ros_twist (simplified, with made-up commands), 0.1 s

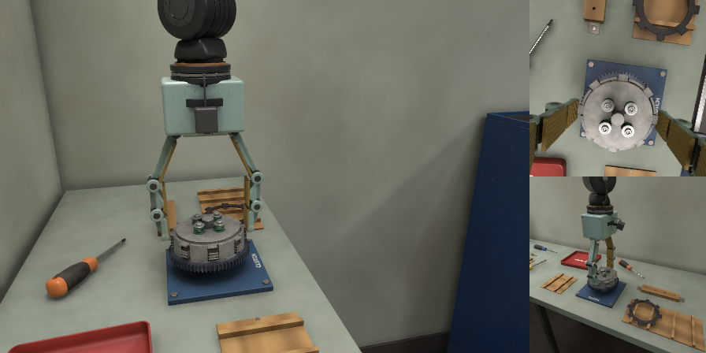R 799 -15 92, 0 0 -100, -78 -63 0, 127. Base. Camera 429 524 395, 42 -85 -32, -90 -44 0

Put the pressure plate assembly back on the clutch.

twist: {linear: {x: 0.000, y: 0.000, z: -0.015}, angular: {x: 0.00, y: 0.00, z: 0.00}}
gripper: {position: 0.117}
cmd_vel: {linear: {x: 0.000, y: 0.000}, angular: {z: 0.00}}
